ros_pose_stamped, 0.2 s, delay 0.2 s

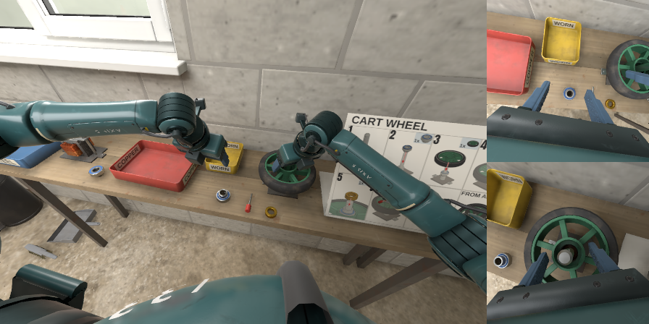R 552 -15 899, 37 23 -90, 53 -85 0, 77. L 464 194 957, 46 -4 -89, -9 -100 0, 67. Base. Head 14 43. Camera 110 20 1305, 71 17 -68, 24 -97 0
right_pose: {position: {x: 0.5519, y: -0.0152, z: 0.8988}, orientation: {x: -0.938, y: -0.266, z: -0.213, w: 0.061}}
right_gripper: {position: 0.0770}
left_pose: {position: {x: 0.4645, y: 0.1938, z: 0.9566}, orientation: {x: 0.970, y: -0.042, z: 0.237, w: 0.011}}
left_gripper: {position: 0.0672}
base: {forward: 0.0000, left: 0.0000, turn_left: 0.000}
head: {pan: 0.240, tilt: 0.750}

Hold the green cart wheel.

right_pose: {position: {x: 0.5519, y: -0.0152, z: 0.8989}, orientation: {x: -0.938, y: -0.266, z: -0.213, w: 0.061}}
right_gripper: {position: 0.0228}
left_pose: {position: {x: 0.4645, y: 0.1937, z: 0.9563}, orientation: {x: 0.970, y: -0.042, z: 0.238, w: 0.011}}
